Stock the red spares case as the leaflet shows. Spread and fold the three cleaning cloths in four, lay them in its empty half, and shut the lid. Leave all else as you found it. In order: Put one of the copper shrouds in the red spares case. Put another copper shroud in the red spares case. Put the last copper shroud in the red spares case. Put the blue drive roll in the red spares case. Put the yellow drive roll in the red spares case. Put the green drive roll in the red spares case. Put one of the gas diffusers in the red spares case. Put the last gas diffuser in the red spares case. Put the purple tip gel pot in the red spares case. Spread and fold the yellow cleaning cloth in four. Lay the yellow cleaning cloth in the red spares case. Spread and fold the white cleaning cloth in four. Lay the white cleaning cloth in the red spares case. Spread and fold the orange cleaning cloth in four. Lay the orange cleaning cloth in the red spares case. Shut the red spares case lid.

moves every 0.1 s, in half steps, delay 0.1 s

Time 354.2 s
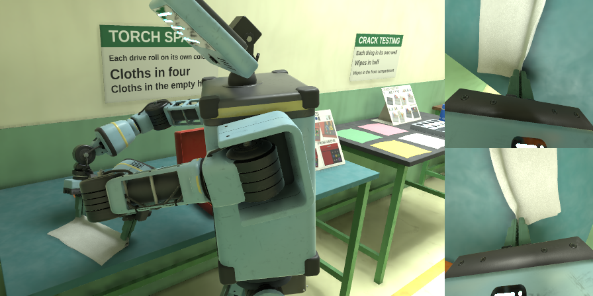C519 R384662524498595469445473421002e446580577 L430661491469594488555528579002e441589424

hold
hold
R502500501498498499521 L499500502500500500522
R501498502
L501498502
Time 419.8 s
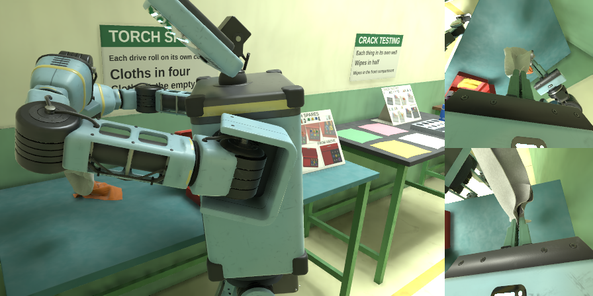C519 R389608508538577449420500440004e437565571 L406575485483591537412468537002e430545391

R533532458482504488500
R533528457480502487500
R531524458482502488500
R521514474489502493500
R506504491
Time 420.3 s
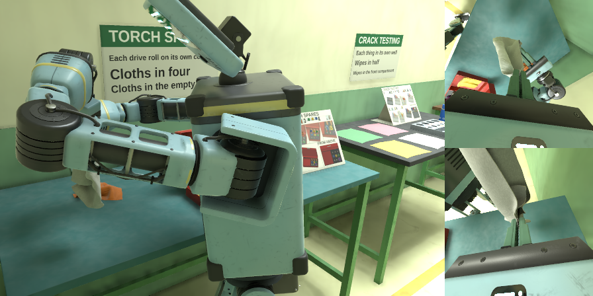C519 R397615498545564438419500442004e438575572 L406574485483591538413468537002e430544391

R500500500
L500500500
hold
hold
hold
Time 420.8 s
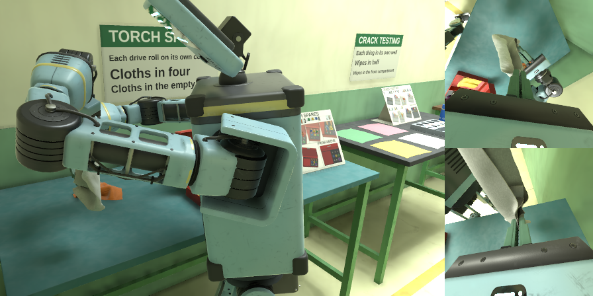C519 R399617496545561435418500443004e438576573 L406574485483591538413468537002e430544391

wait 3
R500500500500500500540
R500500500500500500540
R500500500500500500539
hold
hold
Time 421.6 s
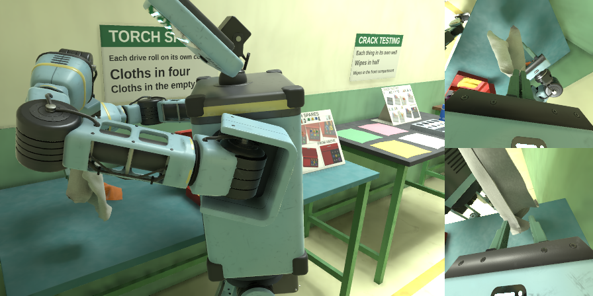C519 R399617496545561435418500443047e438576573 L406574485483591538413468537002e430544391

hold
hold
hold
hold
hold
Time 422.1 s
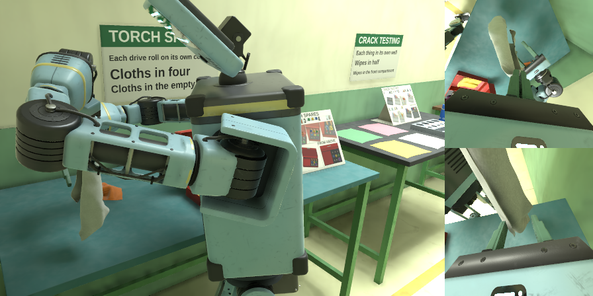C519 R399617496545561435418500443050e438576573 L406574485483591538413468537002e430544391

hold
hold
hold
hold
hold
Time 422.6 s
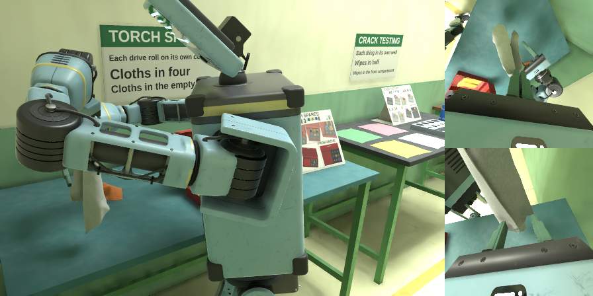C519 R399617496545561435418500443050e438576573 L406574485483591538413468537002e430544391

hold
hold
hold
hold
hold
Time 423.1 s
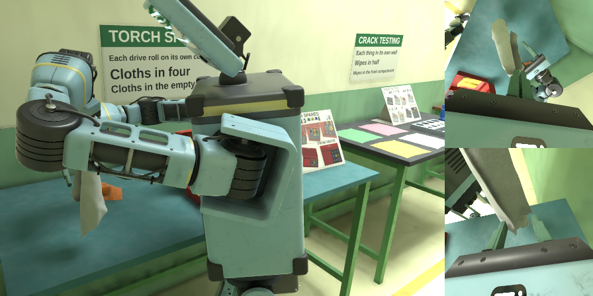C519 R399617496545561435418500443050e438576573 L406574485483591538413468537002e430544391

hold
hold
hold
hold
hold
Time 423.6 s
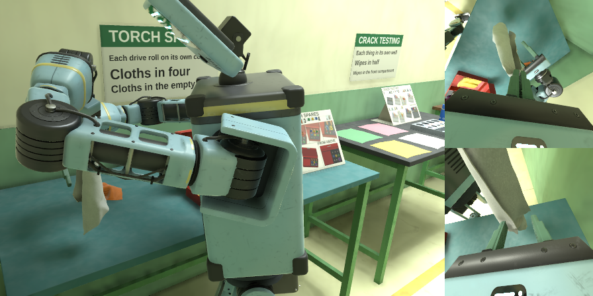C519 R399617496545561435418500443050e438576573 L406574485483591538413468537002e430544391

hold
hold
hold
hold
hold
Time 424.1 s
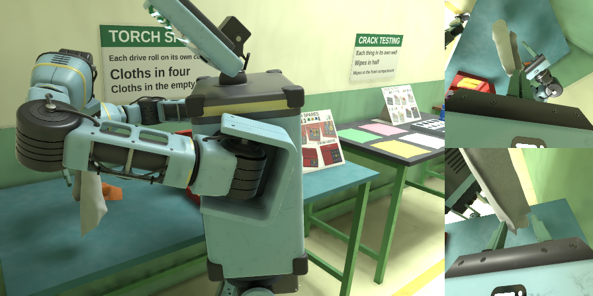C519 R399617496545561435418500443050e438576573 L406574485483591538413468537002e430544391

hold
hold
hold
hold
hold
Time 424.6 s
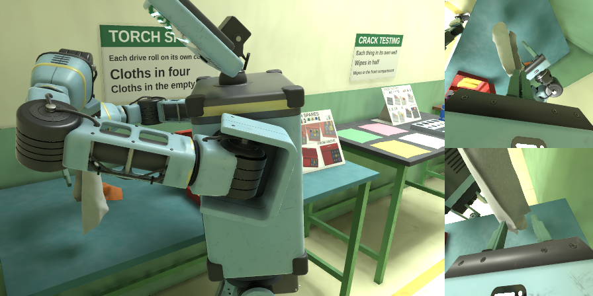C519 R399617496545561435418500443050e438576573 L406574485483591538413468537002e430544391

hold
hold
hold
hold
hold
R505504503500498500500
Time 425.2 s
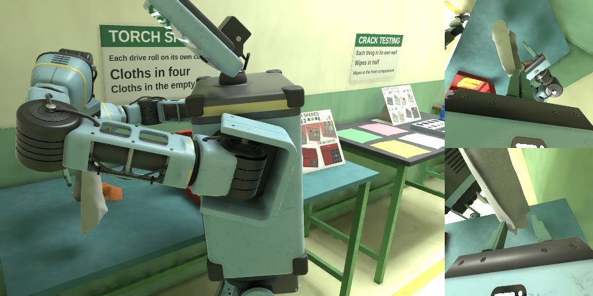C519 R399617496545561435418500443050e438576573 L406574485483591538413468537002e430544391

R510510509500496498500
R514512512500496498500
R514512510500494500500
R514518503500490500500
R513522499500488500500
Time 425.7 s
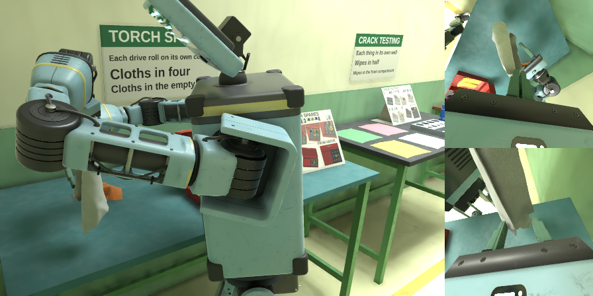C519 R401619498548561437420500440050e439577574 L406574485483591538413468537002e430544391

R509516498
hold
R500500500
hold
hold
